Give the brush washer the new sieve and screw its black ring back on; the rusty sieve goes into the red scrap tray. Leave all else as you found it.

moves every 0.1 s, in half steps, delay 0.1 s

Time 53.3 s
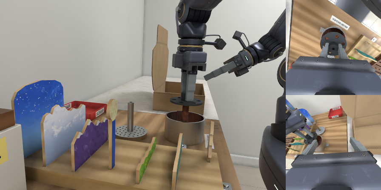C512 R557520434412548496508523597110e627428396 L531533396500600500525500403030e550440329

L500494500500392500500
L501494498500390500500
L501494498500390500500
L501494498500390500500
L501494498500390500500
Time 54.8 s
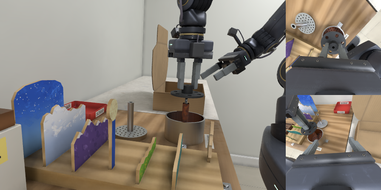C512 R555521432420558484485506599096e628428396 L531523396500600500597500525031e569437335

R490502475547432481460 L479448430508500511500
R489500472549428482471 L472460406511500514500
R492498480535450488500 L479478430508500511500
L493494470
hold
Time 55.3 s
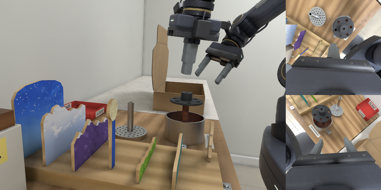C512 R552521427442577472436478574068e629429398 L525513380491599508596506525000e573430316

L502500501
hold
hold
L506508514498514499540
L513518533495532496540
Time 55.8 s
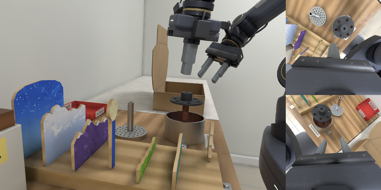C512 R552521427442576472436479574045e629429398 L526513381492599507597507525000e573430316

L519530552492550494540
L521536562490558493540
L520532554490552493540
L516526541494542495540
L509512522497524496500
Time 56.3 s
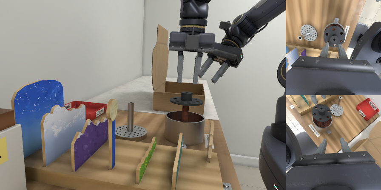C512 R552521427442576472436479574045e629429398 L530522396500600500597500477045e566436331

hold
hold
L502500496
L502502496500500500492
L502520496
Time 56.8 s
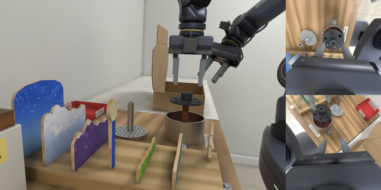C512 R552521427442576472436479574045e629429398 L531523397500600500597500474056e565436332

L501538498
L501546498502500501500
L501540498
L502524496
hold
